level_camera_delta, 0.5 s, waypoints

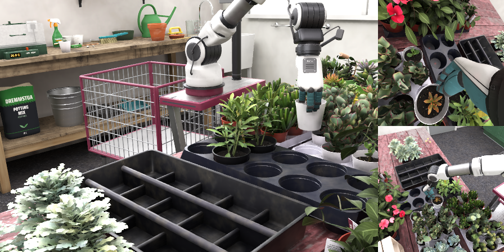R 325 298 1073, 9 92 38, -18 39 -90, 0, tips 15 41 124, 22 53 125, 5 53 124, -10 43 56. Camera 492, -1 30 95, 100 4 0

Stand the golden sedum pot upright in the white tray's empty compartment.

R500547499500500500500t502521490i498489495m500490495r500500500
